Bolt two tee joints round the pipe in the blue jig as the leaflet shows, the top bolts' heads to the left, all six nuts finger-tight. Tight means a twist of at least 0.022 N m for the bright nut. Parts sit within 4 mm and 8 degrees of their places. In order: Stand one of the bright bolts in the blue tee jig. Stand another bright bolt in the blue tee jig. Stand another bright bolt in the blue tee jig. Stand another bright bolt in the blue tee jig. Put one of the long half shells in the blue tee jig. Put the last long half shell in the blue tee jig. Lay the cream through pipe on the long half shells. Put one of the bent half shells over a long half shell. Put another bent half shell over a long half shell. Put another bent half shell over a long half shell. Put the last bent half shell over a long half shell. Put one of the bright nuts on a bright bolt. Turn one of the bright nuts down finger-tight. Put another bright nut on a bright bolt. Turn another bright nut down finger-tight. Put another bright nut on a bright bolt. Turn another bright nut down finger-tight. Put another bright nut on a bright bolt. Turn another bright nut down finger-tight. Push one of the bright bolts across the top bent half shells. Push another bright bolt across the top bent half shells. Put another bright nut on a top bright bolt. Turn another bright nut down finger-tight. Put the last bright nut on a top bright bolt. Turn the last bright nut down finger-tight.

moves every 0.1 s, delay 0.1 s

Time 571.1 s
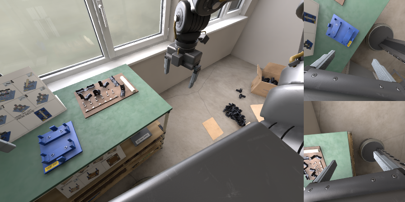C550 R529583346500600500570500429110e586500339 L398583286500600500582500442110e366500229

B500500414
B500500416
B500500420
B500500424
B500500426
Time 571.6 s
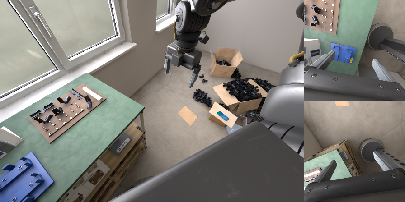C550 R529583346500600500570500429110e586500339 L398583286500600500582500442110e365500230

B500500430
B500500437
B500500442
B500500449
R499499500 L499500499 B500500456
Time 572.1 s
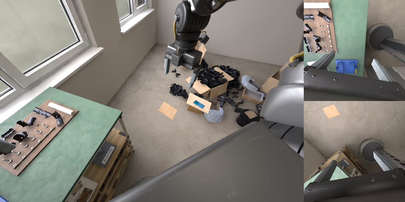C550 R529583346500600500570500429110e587500338 L398583286500600500582500442110e365500231

B500500464
L499500499 B500500471
R499500499 B500500479
B500500487
R498500500 L499500498 B500500496
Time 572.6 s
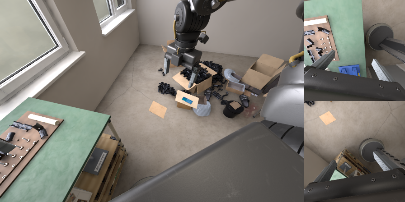C550 R529583347500600500570500429110e588500337 L397583286500600500582500442110e365500233

B504500508
L499500499 B510500524
B516500540
R496501502 L497501502 B521501553
L497501500 B526501563
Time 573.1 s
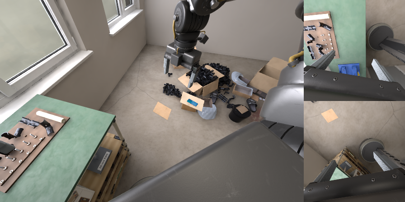C550 R529583347500600500570500429110e591500334 L397583286500600500582500442110e366500236

B529502569
B530502574
B530502574
B529502570
B527502564
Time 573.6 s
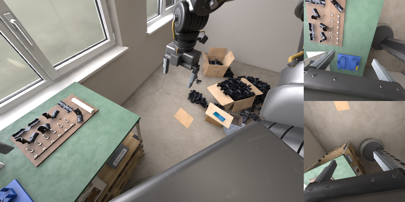C550 R529583347500600500570500429110e589500337 L397583285500600500582500442110e366500233

B523501555
B518501541
B511500526
R503499498 L502499499 B505500511
R504499498 L503499500 B501500507
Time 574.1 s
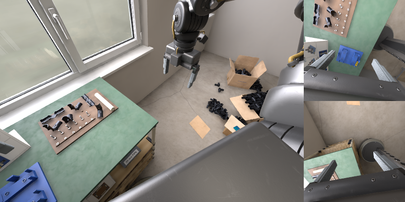C550 R529583347500600500570500429110e590500336 L397583285501600500582500442110e366500233

B500500513
B499500524
L498501499 B500500535
B500500545
R498499499 L498500498 B500500554
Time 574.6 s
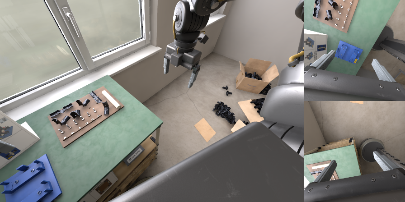C550 R529583347500600500570500429110e591500335 L397583286500600500582500442110e366500236

B500500561
R500500499 B500500567
R499500500 B500500572
B500500577
L499500499 B500500581
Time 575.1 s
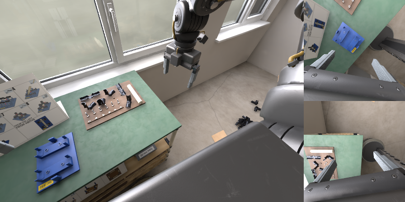C550 R528583347500600500570500429110e592500334 L397583285500600500582500442110e366500237

B500500583
B500500583
B501500583
B501500580
B500500577
